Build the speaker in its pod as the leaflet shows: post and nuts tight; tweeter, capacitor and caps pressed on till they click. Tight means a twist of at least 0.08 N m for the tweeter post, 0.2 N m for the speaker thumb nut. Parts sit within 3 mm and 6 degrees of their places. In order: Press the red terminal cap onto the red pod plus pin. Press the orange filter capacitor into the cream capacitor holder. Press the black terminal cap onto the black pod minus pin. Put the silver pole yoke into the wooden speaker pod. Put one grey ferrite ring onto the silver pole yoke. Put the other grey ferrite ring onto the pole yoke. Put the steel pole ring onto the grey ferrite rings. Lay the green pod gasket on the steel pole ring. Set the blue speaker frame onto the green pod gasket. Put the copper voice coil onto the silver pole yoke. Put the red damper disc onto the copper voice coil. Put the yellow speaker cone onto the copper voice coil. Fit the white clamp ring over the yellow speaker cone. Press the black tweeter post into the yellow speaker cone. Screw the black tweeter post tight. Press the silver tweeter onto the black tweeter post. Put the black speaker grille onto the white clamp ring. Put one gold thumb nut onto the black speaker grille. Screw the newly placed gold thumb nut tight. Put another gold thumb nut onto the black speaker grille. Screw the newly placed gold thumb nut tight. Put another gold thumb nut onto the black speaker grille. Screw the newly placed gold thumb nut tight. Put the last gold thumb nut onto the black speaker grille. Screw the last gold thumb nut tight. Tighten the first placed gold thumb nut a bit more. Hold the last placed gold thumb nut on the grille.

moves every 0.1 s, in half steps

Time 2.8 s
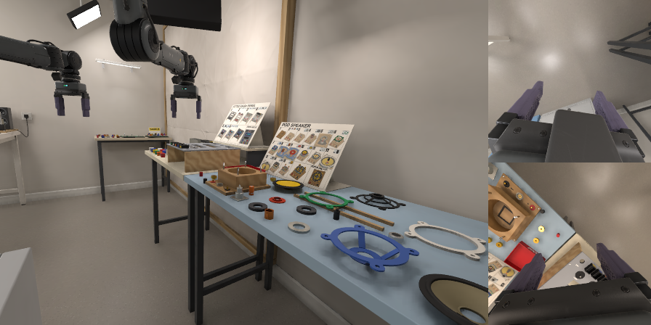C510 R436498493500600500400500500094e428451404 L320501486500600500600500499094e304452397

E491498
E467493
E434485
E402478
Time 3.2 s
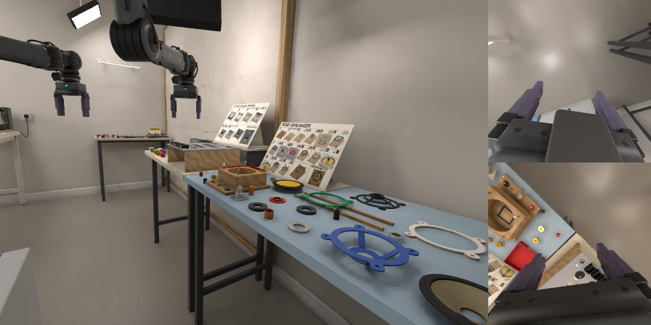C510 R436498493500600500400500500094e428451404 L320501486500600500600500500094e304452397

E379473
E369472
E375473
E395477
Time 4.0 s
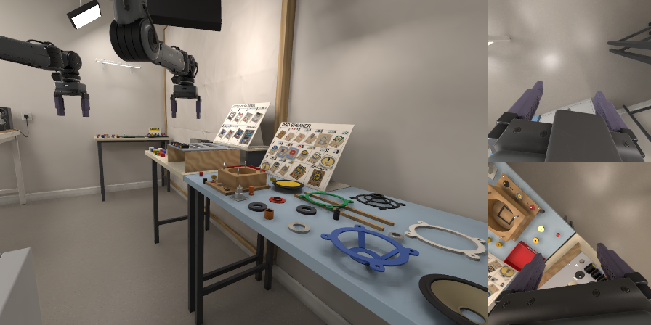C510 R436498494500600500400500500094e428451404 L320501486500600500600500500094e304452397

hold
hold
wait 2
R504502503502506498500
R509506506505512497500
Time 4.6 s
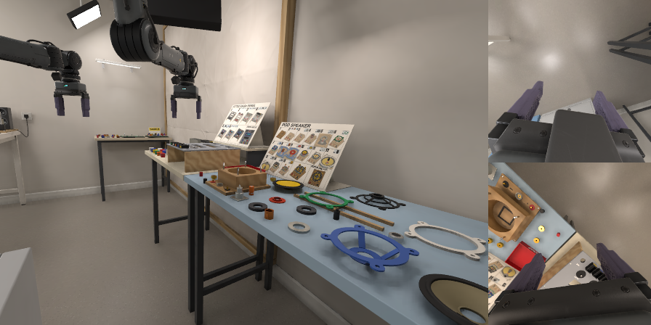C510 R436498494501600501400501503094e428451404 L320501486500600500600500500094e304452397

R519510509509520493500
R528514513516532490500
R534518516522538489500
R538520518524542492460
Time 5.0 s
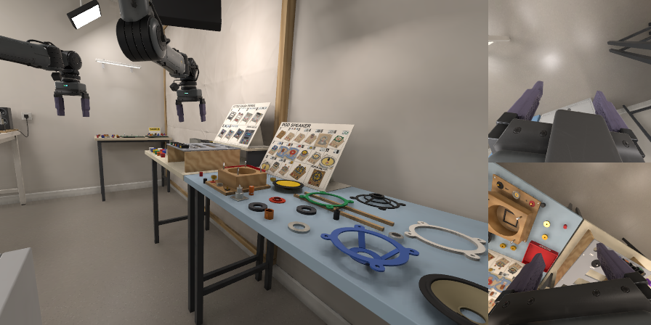C510 R443502497509599513404505529094e433451400 L320501486500600500600500500094e304452397

R536518518523542494460
R532516517523538494460
R526514512519530495500
R521510509515522496460
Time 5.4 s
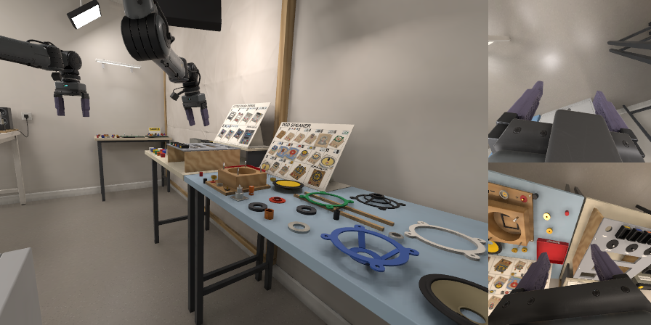C510 R449505500518595524416502554067e437451397 L320501486500600500600500500094e304452397

R515506509511516498460
R509504506508510499472
R504502503
hold
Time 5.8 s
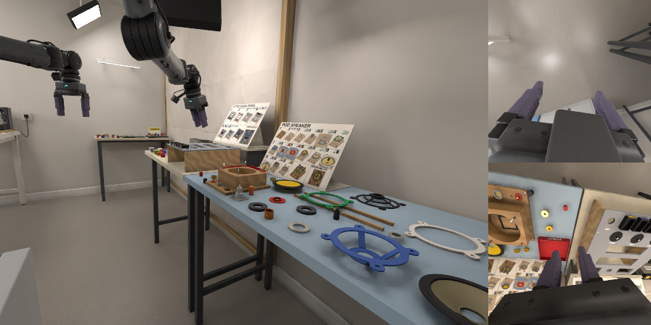C510 R451506501520594528419500559032e438451397 L320501486500600500600500500094e304452397

hold
hold
R500506500 L500506500
R500518500e500516502 L500516500e500516500
R500528500e502532500 L500528500e500532500
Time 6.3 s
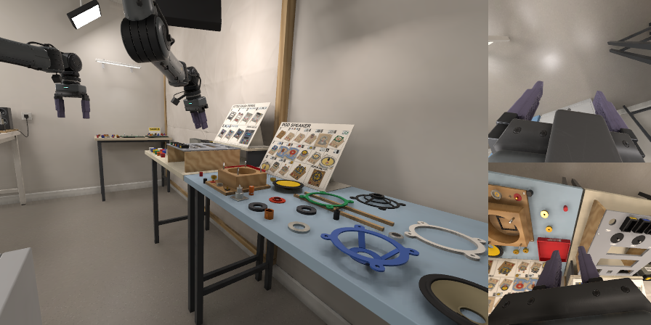C510 R451509502520594528419500559032e438453397 L320504486500600500600500500094e304453397

R500536498e502540500 L500536498e500540500
R500544500e498540502 L500544500e500540498
R498552500e496540501 L500552500e500540498
R500546500e500540502 L500546500e500540500
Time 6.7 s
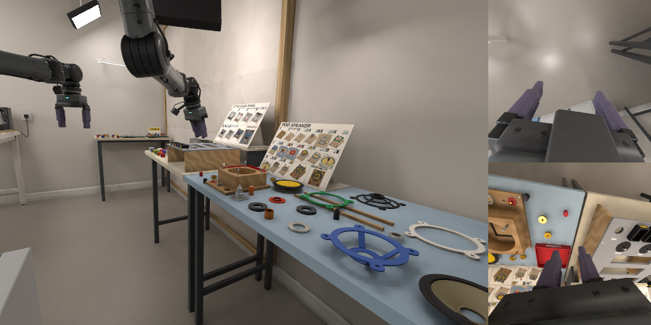C510 R451519501520594528419500559032e437462397 L320514486500600500600500500094e304462397

R500540500e502540500 L500540500e500540500
R500538500e500540500 L500538500e500540500
R500540500e500540500 L500540500e500540500
R500538500e500540500 L500538500e500540500
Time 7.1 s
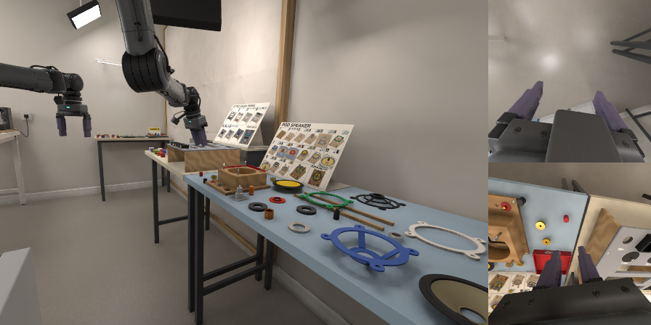C510 R451527501520594528419500559032e437471397 L320522486500600500600500500094e304471397

R502538500e500540500 L500538500e500540500
R500540500e500540500 L500540500e500540500
R500542500e500540500 L500540500e500540500
R500540500e500540500 L500540500e500540500
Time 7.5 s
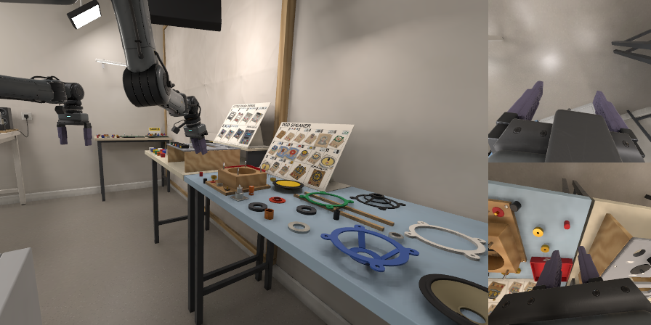C510 R451538501520594528419500559032e437480397 L320532486500600500600500500094e304480397

R500538500e500540500 L500538500e500540500
R500540500e500540500 L500540500e500540500
R500540500e500540500 L500540500e500540500
R500538500e500540500 L500538500e500540500
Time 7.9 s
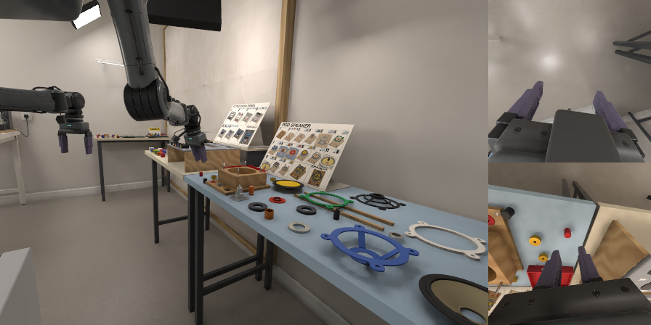C510 R451546501520594528419500559032e437489397 L320541486500600500600500500094e304490397

R500538500e500540500 L500538500e500540500
R500534500e502540500 L500534500e500540500
R500526498e504538501 L500526500e500538502
R500514500e504522501 L500514500e500524502
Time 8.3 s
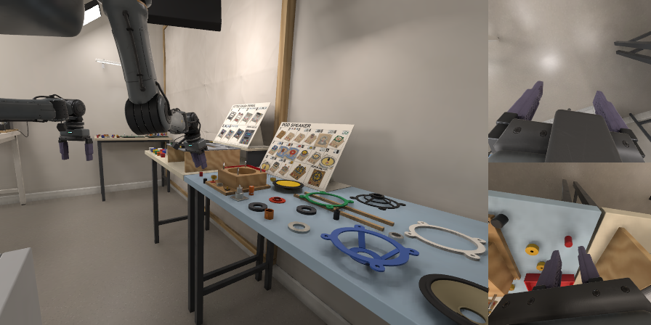C510 R451553501520594528419500559032e438498397 L320548486500600500600500500094e304498397

hold
hold
hold
L500502500
hold
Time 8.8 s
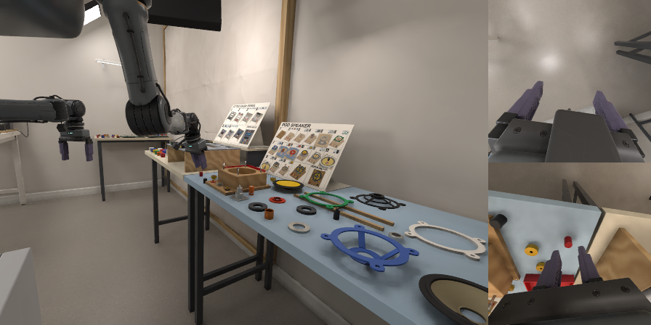C510 R451553501520594528419500559032e438498397 L320548486500600500600500500094e304499397

R500506498
R499516496500502500500
R497526495
R496532497
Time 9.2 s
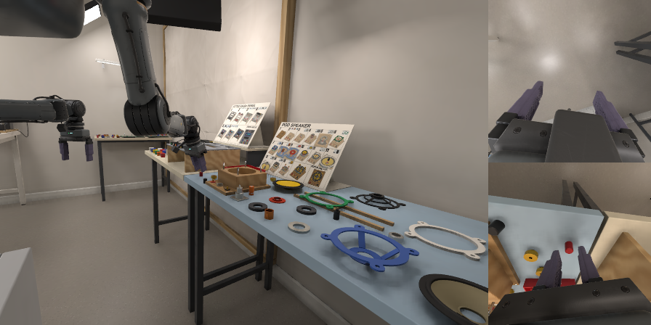C510 R451557501521594528420500560032e437498396 L320548486500600500600500500094e304499397

R500530500
R500522500
R500512500
R500506500
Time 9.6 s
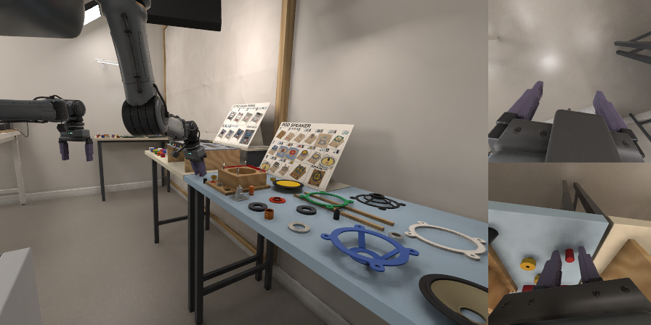C510 R451561501521594528420500560032e436499397 L320548486500600500600500500094e304499397

hold
hold
R500500500500500500468
hold
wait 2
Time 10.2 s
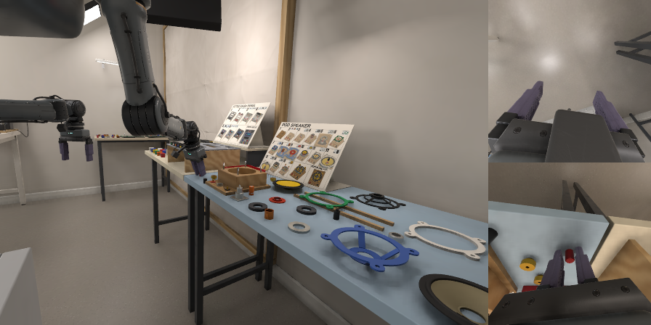C510 R451562501521594528420500560017e436499397 L320548486500600500600500500094e304499397

hold
hold
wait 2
R500486500
R500470498
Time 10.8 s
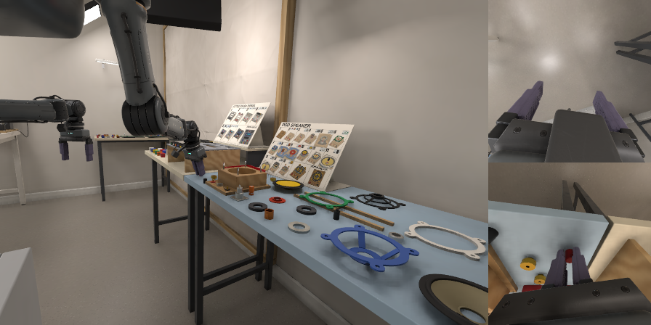C510 R451560501521594528420500560015e436499397 L320548486500600500600500500094e304499397

R506458487
R515454472
R531458446
R543468424
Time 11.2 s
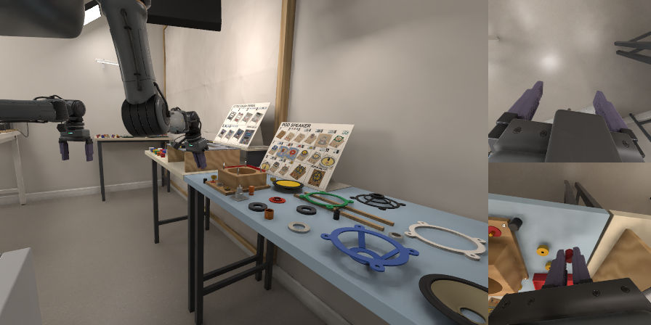C510 R454551494521594528420500560015e439499389 L320548486500600500600500500094e304499397

R547476410
R548480409
R544488418
R538498431
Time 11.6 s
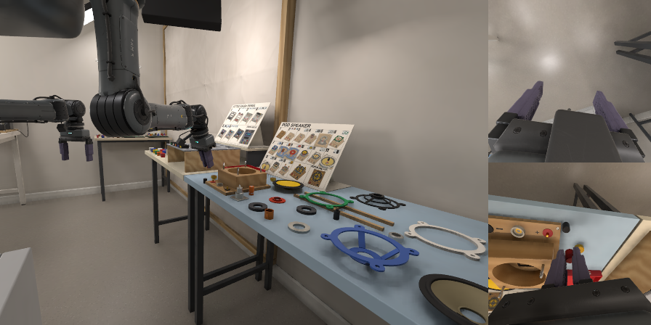C510 R465546475520594528420500560015e431498372 L320548486500600500600500500094e304499397

R526514454
R514528474
R508526489
R503518496
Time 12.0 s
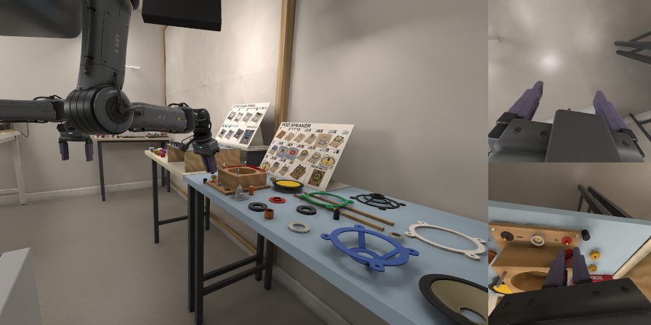C510 R469550467521594528420500560015e425497368 L320548486500600500600500500094e304499397

R500512500
R500510502
R500506502
R500502500
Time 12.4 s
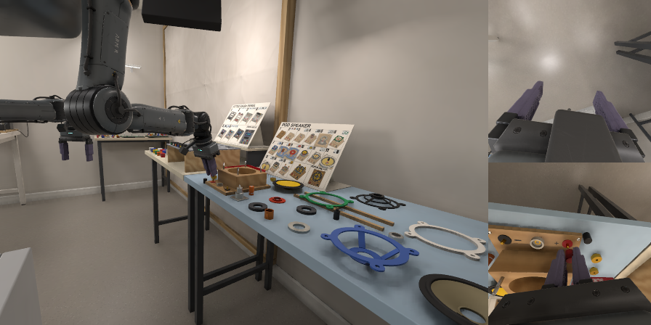C510 R469553468521594528420500560015e424497368 L320548486500600500600500500094e304499397

hold
hold
R500502500
R500504500
R502508498
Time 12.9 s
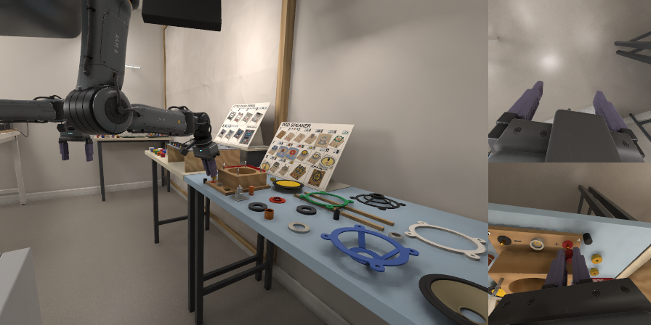C510 R469553467521594528420500560015e424497368 L320548486500600500600500500094e304499397

R502508498
R502508500
R502508500
R502506500500508500500
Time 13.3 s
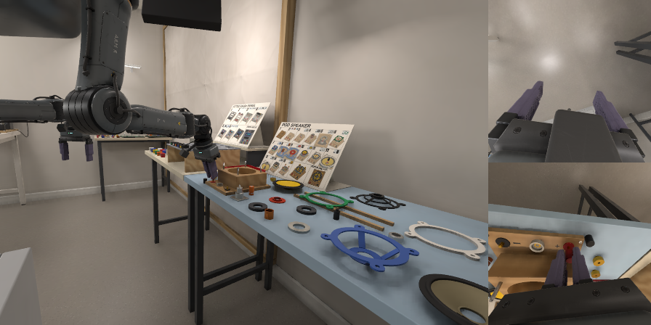C510 R469555467521594527420500560015e424497369 L320548486500600500600500500094e304499397

R502506498500524502500
R500508498500532500500
R500508500500536500500
R500508500500536500500
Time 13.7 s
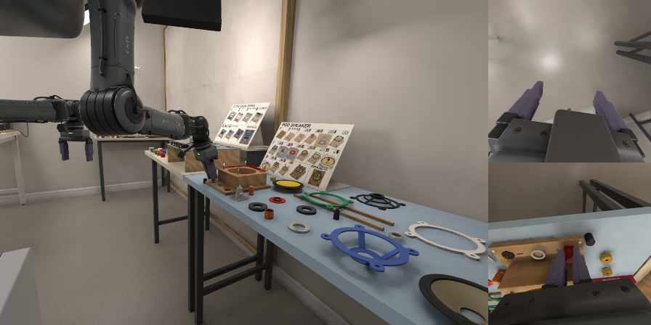C510 R469557467527594522438499578015e431497369 L320548486500600500600500500094e304499397

R500508500498536500500
R498510498498528500500
R499510496
R497512493
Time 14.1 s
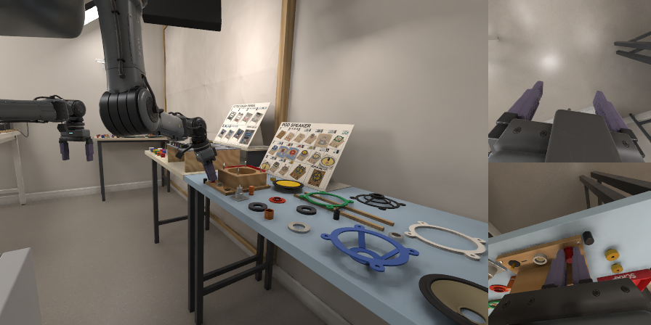C510 R469558467530594517451500587015e438497372 L320548486500600500600500500094e304499397

R497516493
hold
R497516493
R497512493
R499508496
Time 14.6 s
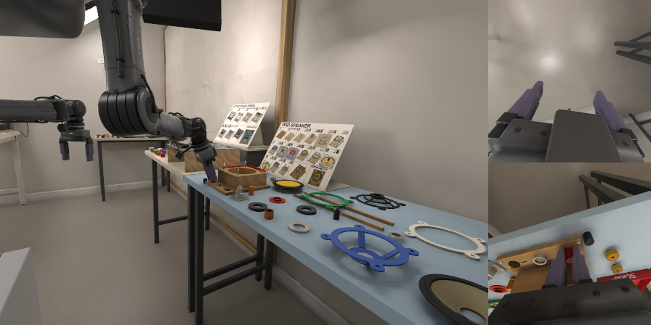C510 R469558467530594517451500587015e438497372 L320548486500600500600500500094e304499397

R499504496
R500500498
R500498498
hold
hold
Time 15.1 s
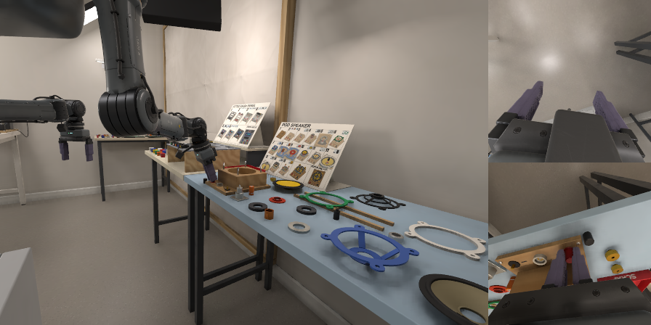C510 R469558467530594517451500587015e438497372 L320548486500600500600500500094e304499397

R500500500
hold
R500500498500500500500
hold
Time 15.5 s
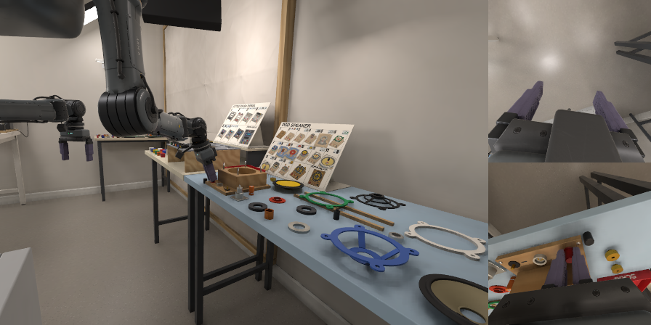C510 R469558467530594517451500587015e438497372 L320548486500600500600500500094e304499397

R500500498500500500510
R500500498500500500508
hold
hold
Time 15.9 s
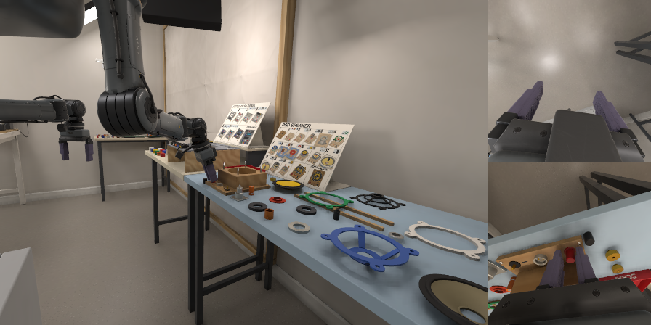C510 R469558467530594517451500587025e438497372 L320548486500600500600500500094e304499397

hold
R500500502
R500494502
R500482500
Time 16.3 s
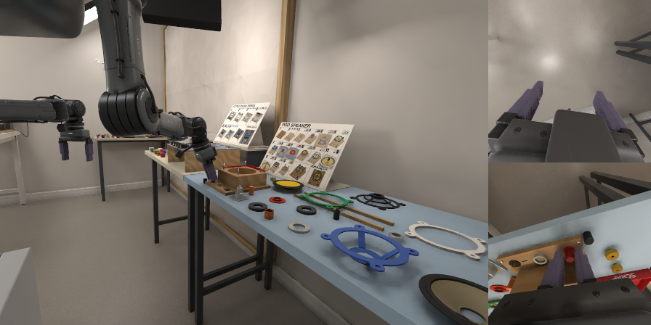C510 R469558467530594517451500587023e438497372 L320548486500600500600500500094e304499397

R502466500500500500511
R502446500
R507436497498496500500
R516442490492484501500
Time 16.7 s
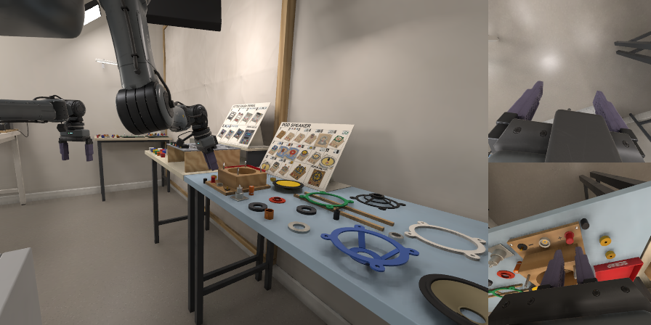C510 R470545467530594517449501586028e447495371 L320548486500600500600500500094e304499397

R527456482488470502500
R541470472481452503500
R553480462477438504500
R561484459477432506500
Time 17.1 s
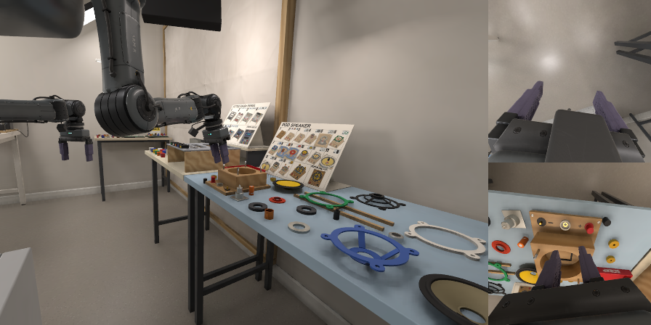C510 R479539461522597513423509564034e438497370 L320548486500600500600500500094e304499397

R562488457477430506500
R562488457479430507500
R564486456483430507500
R564486458485428508500
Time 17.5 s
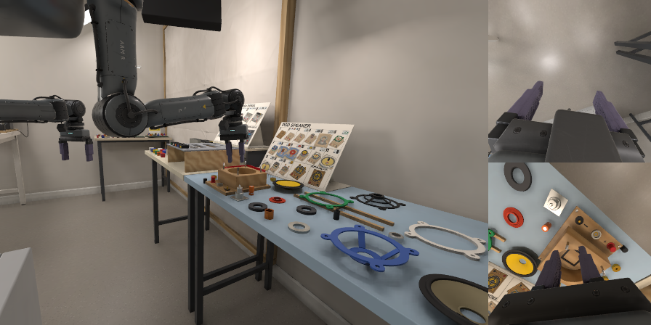C510 R493536451511599507401510513034e427499382 L320548486500600500600500500094e304499397

R559488461487430508500
R555492464489438508500
R546502469490448509500
R534516477493462507500
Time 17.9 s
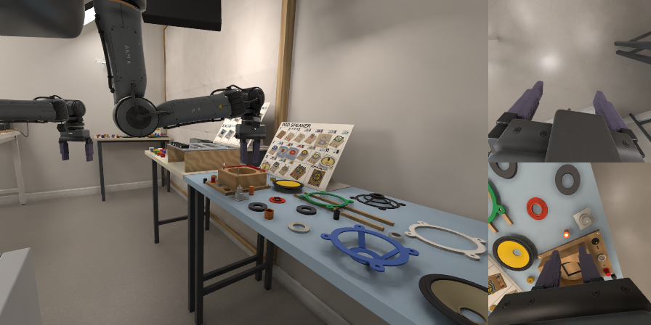C510 R506535442501600501408501462034e431499393 L320548486500600500600500500094e304499397

R520534487497476504500
R509554493
R500562498500498500500
R498552500
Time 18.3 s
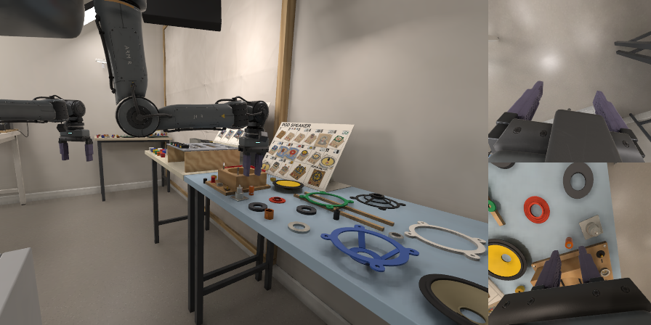C510 R507547441499600500411499455034e431499394 L320548486500600500600500500094e304499397

R500536500
R502524500
R500514500
R500506500
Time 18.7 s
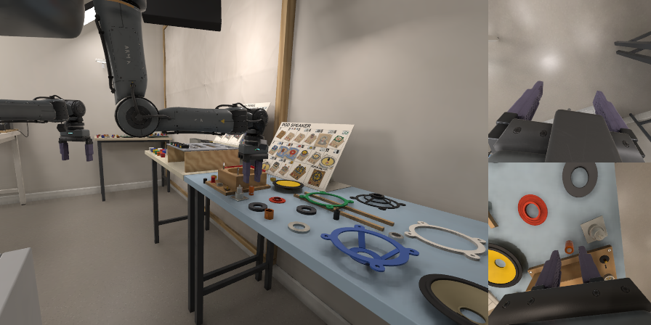C510 R507552441499600500411500455034e431499393 L320548486500600500600500500094e304499397

hold
hold
R500508498
R502518498
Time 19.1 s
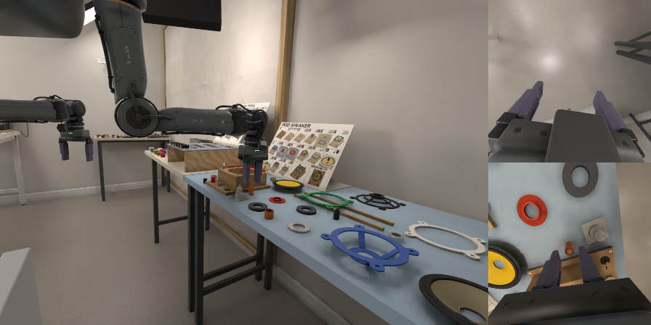C510 R508553441500600500411500455034e431499393 L320548486500600500600500500094e304499397

R500524498
R500526500
R500528500
R500526500
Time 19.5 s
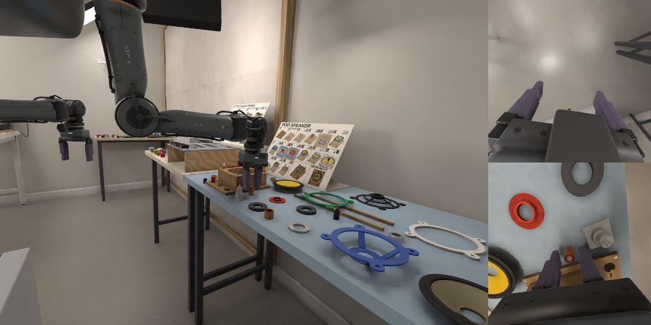C510 R508559441499600500411500455034e431499393 L320548486500600500600500500094e304499397

R500518500
R502510500
R502504500
R500502500
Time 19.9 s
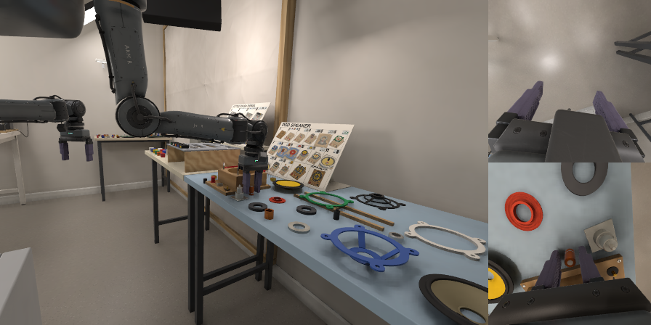C510 R508561441500600500411500455034e432499393 L320548486500600500600500500094e304499397

R498500500498500500466
hold
hold
hold
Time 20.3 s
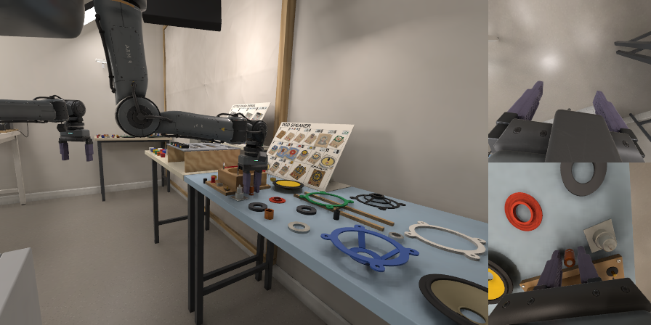C510 R508561441500600499411499455023e432499392 L320548486500600500600500500094e304499397

hold
hold
hold
hold
R500488500
